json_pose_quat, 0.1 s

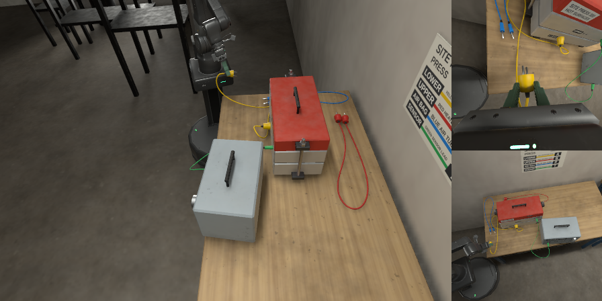R 437 58 1056, 42 21 -88, 90 -15 40, 30. Base. Camera 1653 -112 1800, -68 5 -73, 19 98 -10
{"arm": {"position": [0.437, 0.058, 1.056], "rotation": [0.066, 0.720, 0.650, 0.234], "gripper": 0.030}, "base": [0.000, 0.000, 0.000]}

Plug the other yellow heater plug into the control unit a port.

{"arm": {"rotation": [0.067, 0.720, 0.650, 0.233], "gripper": 0.000}, "base": [-0.005, -0.018, 0.000]}
